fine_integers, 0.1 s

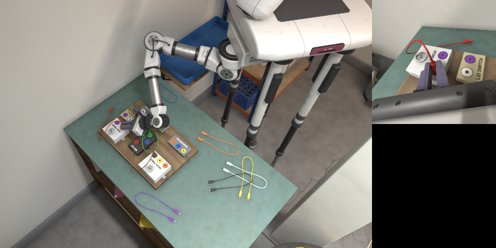R 767 48 86, 78 -39 -49, -45 -89 -1, 11. Base. Camera 678 909 1385, -14 -52 -84, -97 23 2
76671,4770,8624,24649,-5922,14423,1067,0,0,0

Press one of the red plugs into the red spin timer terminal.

76672,4769,7702,24722,-5904,14310,0,-4,2,0
